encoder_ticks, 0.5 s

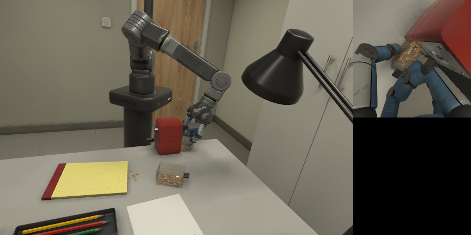R joints -113 -58 -119 96 109 -85 62, 418 -285 44, -31 -31 -90, -71 71 0, 60, tips 0 -36 147, -20 0 94, 0 40 147, 12 0 125. Camera 663 -976 427, -36 85 -38, 90 42 9
760,1386,699,3142,3289,1081,2751,60,0,-36,147,-20,0,94,0,40,147,12,0,125

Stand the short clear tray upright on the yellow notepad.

760,1386,699,3142,3289,1081,2751,37,0,-21,144,-21,0,94,1,31,147,14,0,123
